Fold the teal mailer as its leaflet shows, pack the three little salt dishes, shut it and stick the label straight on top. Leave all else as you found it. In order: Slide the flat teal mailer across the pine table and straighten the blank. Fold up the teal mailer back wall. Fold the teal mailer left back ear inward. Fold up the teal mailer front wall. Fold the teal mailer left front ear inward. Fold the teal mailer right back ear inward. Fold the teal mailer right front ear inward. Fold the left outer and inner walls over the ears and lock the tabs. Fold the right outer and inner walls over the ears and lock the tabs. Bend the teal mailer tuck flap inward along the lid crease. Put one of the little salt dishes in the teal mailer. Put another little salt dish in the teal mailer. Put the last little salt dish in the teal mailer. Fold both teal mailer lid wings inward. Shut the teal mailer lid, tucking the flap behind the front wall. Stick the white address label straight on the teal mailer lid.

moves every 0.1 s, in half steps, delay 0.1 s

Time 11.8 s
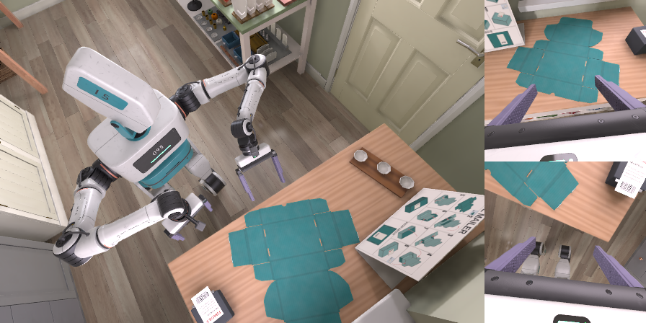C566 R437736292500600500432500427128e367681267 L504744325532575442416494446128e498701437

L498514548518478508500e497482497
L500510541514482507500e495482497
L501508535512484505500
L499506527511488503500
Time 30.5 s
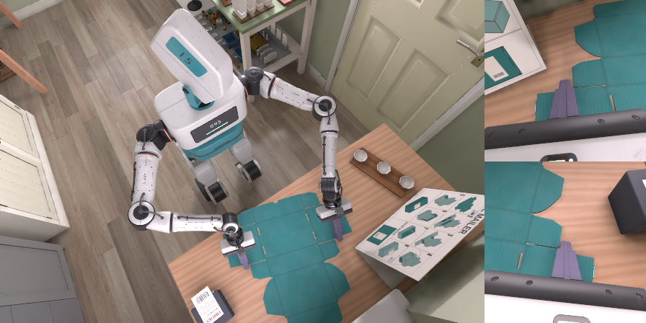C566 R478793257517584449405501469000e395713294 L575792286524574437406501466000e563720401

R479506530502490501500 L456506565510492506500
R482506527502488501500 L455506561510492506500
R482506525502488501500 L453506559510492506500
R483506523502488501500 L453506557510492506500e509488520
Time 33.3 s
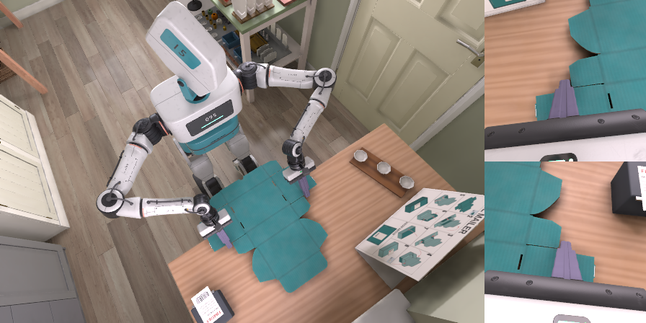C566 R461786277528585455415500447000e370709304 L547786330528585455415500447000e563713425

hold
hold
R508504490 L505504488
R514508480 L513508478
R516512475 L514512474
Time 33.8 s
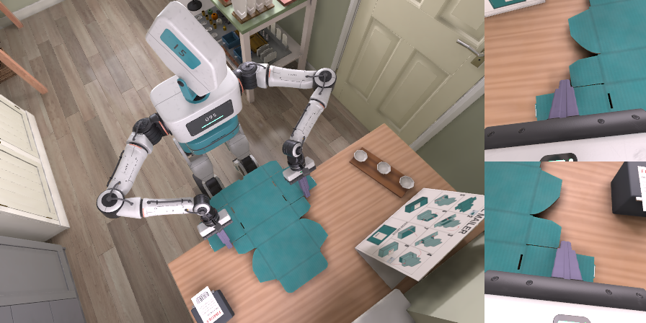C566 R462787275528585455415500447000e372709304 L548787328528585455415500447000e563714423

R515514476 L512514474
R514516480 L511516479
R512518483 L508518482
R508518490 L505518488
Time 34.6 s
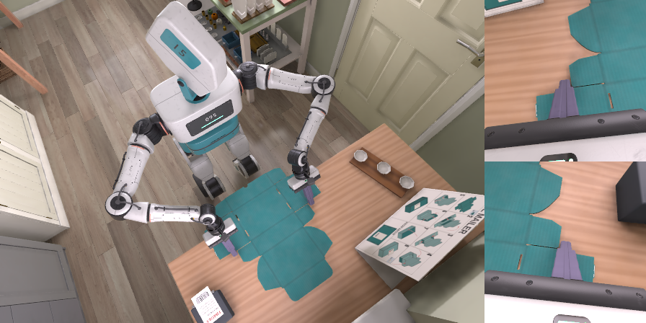C566 R465792268528585455415500447000e375712303 L553792323528585455415500447000e562717421

R493456489e491474504 L515456500
R497466495 L506466500
hold
L500500500
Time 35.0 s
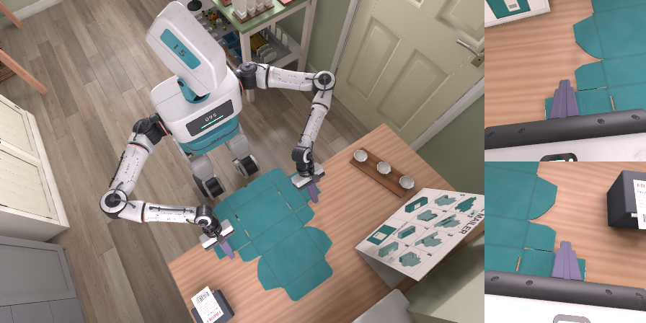C566 R464786267528585455415500447000e373709304 L555786323528585455415500447000e563714422

R500500498
R503500505500498500540 L500498500500502500500
R523500535498488499540 L499488502496514501500e506490523
R548498566497476497540 L499474504490528502500
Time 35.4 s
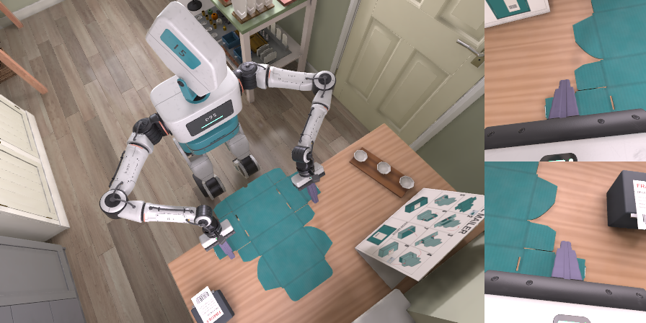C566 R464786267528585455415500447000e373709304 L555786323528585455415500448000e563714422

R557498580497472497540 L500468506488534503500
R558500582497472497540 L498470507488534503500
R558500582497472497540e532498496 L495470505488534503500
R558498582497470497540e536496497 L498468507490534502500
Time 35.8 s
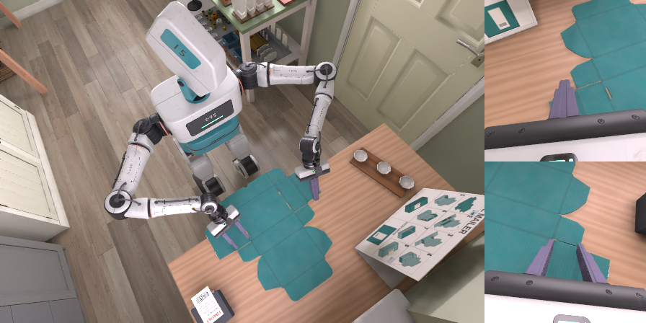C566 R477786285540583460429501430071e380709303 L555779324512581442404495472000e565713437

R558498582497470497540e536500497 L498468507490534502500
R555498581499472496527e539504499 L497470505489534505500
R558498582499472496500e543502499 L497470505488534503500
R557502580497472497500e550502502 L498470507488534503500
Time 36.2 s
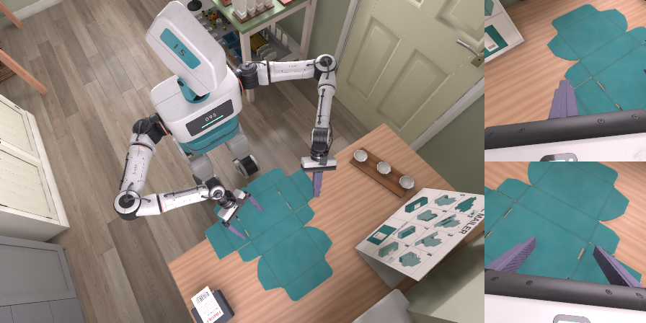C566 R490785304550581469446501416128e389710303 L554772326494576435400491498000e566714445

R549516570497474497500e544512501 L498468507488534503500
R539530556499480496500e540522502 L498470507490536502500
R522536532500488498500 L497470505490536502500
R507536511 L495470505488534503500
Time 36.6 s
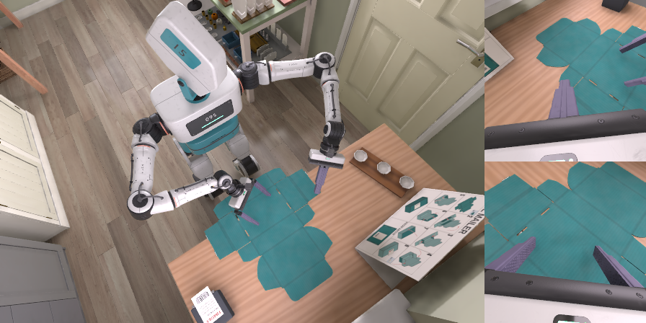C566 R499790318557579476462500408128e397713303 L554765327475570433404490525000e566716447

R500522500 L495468505488534503500
L497470505488536503500
L497472503488536503500
L497470503488534503500
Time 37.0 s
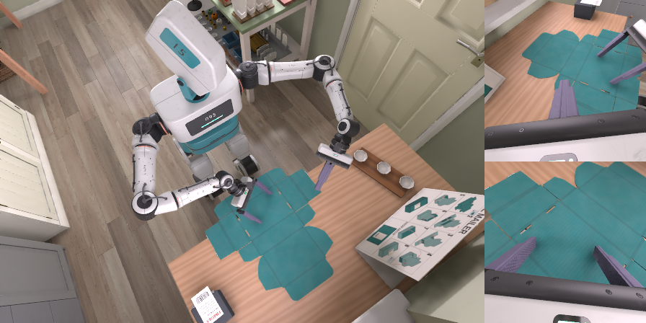C566 R500792318558578477463500407128e397715303 L553758328456563436414491550000e566719444

L497470505490534502500
L497470505490534502500
L497470505488534503500
L497470505488534503500e494494450
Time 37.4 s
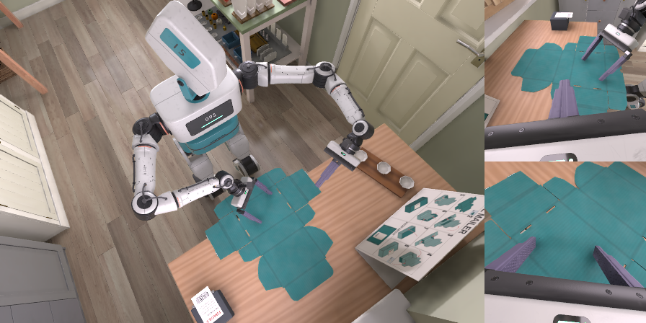C566 R500792318558578477463500407128e397715303 L552751330439557445430494571000e565720435

L497470503490534502500
L497472503490532502500
L499484502494518501500
L500496500498506500500
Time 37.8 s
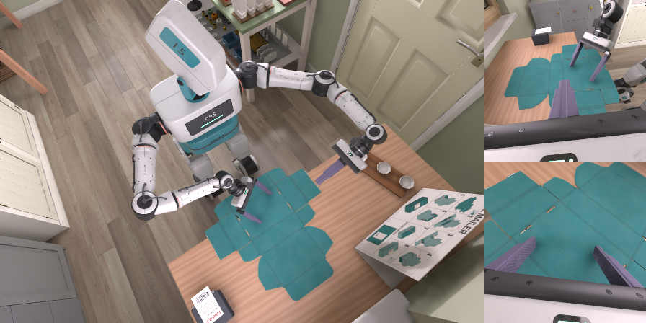C566 R500792318558578477463500407128e397714303 L551745331426551457449500586000e563718424

hold
L501502498
hold
hold
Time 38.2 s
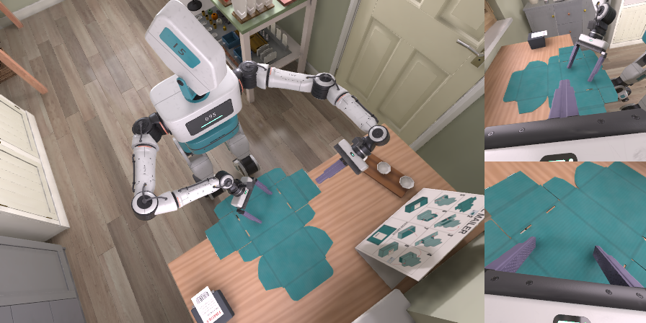C566 R500792318558578477463500407128e397714303 L551744331426551457450500587000e563718423

hold
hold
hold
L501502498
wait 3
R498516500486502501500
R500514502470502497500
R500512502464504497500
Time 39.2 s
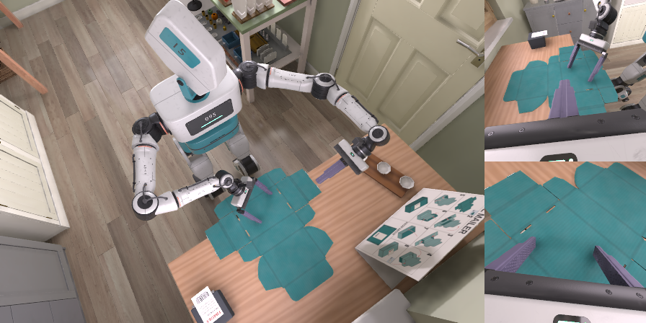C566 R500791319559575471462494408128e399716303 L551744331426551457450500587000e563718423

R500512500465506499500
R500514500467506498500
R501514498464508497500e560524516
R501512498464510497500
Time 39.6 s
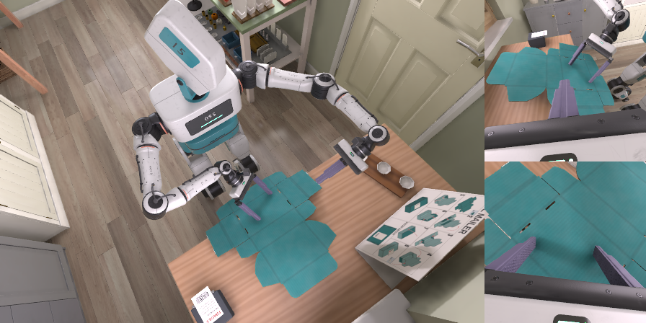C566 R500789320563561452459473413127e408721306 L551744331426551457450500587000e563719423

R503512497464512497500
R503512495466512494500
R505512495466512494500
R504510491465514492500
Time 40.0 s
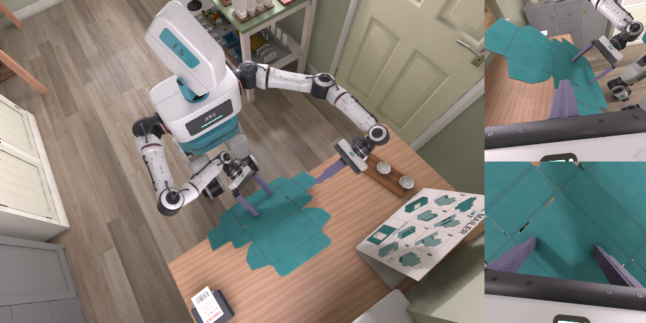C566 R499787322563542435452456424128e420728311 L551744331426551457450500587000e563719423

R500504485465516490500e557540539
R498502484464516488500
R500502484466516488500e536548536 L497504495500502500500
R501502481477512491500e516536521 L467502477500512500500
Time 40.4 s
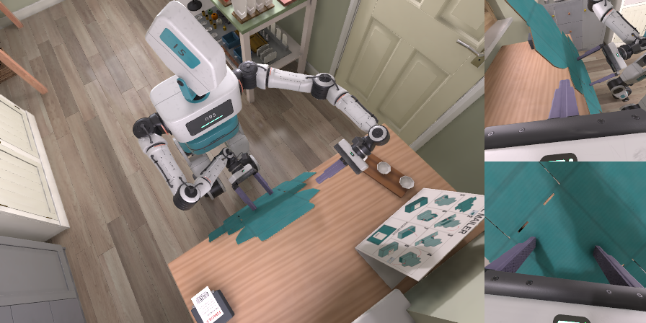C566 R499787325561520423442445440128e430737319 L551744331426551457450500587000e563719423

L436504458500522502500
Re500500500 L419504448500526502500e467492420
R504502474 L419502450500526502500
L419498456500516500500
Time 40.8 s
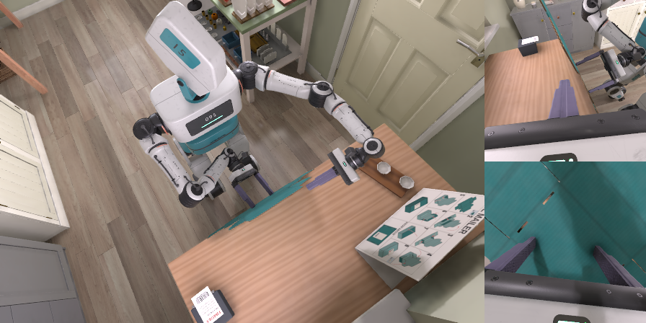C566 R498787325560514421440444443128e430739320 L537744322419551470465500594000e556718406

L421500464500506500500
L452500481
L485500491
hold
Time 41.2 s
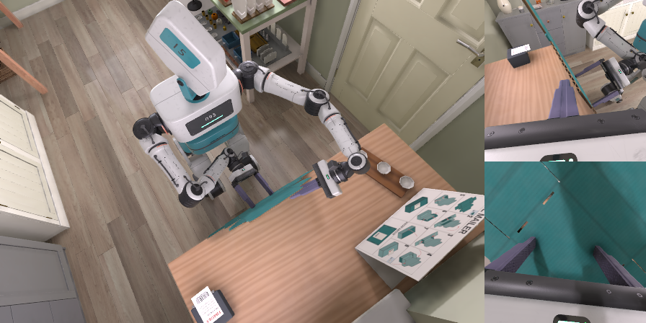C566 R498787325560515422440444443128e430739320 L523744316418551475470500596000e555718404

hold
hold
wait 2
L503504497
hold
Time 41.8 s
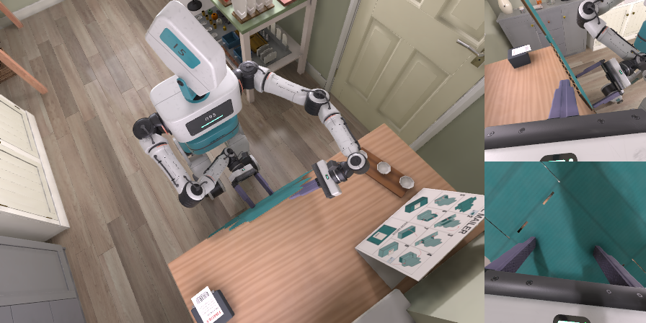C566 R498787325560515422440444443128e430739320 L524744316418551474470500595000e555718404

hold
hold
R505504472503504505500 L502506493500498500500
R506506467513502509500 L504508491500494500500
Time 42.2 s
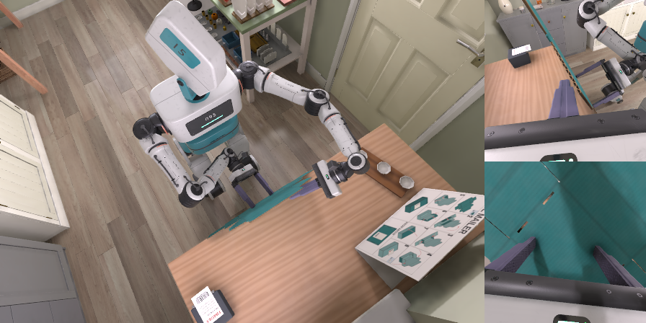C566 R498787325561517422441444441128e429738319 L524744316418551474469500595000e555719404

R508508467515500511500 L504506493
R508510465517500510500 L505506495
R508512465521498511500 L509512485500496500500
R508516465526496512500e457462469 L515520476500494500500
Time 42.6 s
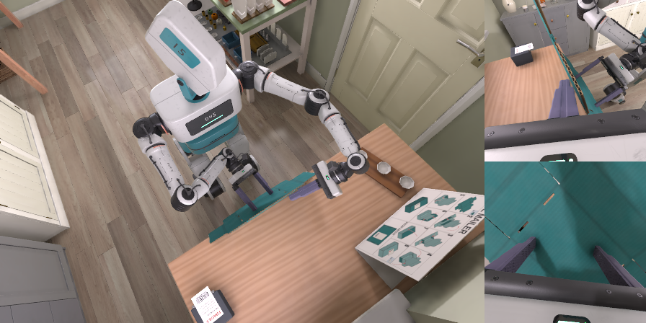C566 R499788324562535430448451430128e423732313 L525746314419551471466500594000e555719404

R508520465528496512500 L516526473502494500500
R508522465530496511500 L515532476501492498500
R506524467532496511500 L513536478500492498500
R505528470532496511500e450472480 L512538481500494500500
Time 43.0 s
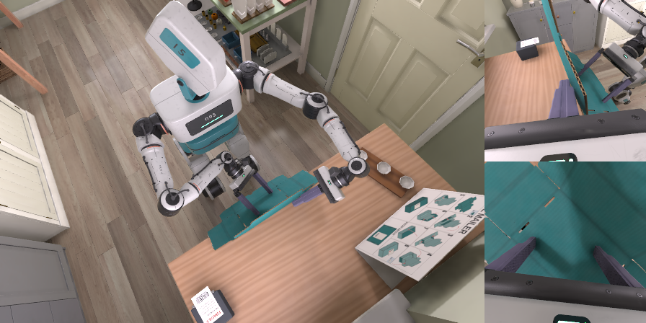C566 R500788322562552442456463419128e415726308 L528751310421551467462500592000e553721401

R503530470531496509500 L508542483502494500500
R501532473532498511500 L507546486502492500500
R500532475532500511500 L504550491500492498500
R499534478532500511500 L503554495500492498500
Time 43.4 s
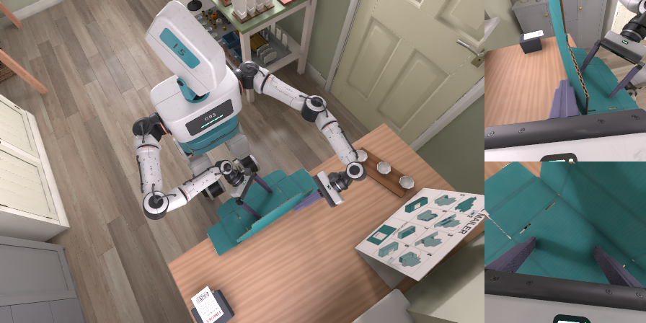C566 R501790321561570463462486409128e402719304 L529761307423552463457500590000e553726402

R498536482530500513500 L500554500502494500500e508518516
R496534484528502514500 L499552502502496500500
R495530487517502510500 L493540512501498498500
L487528522
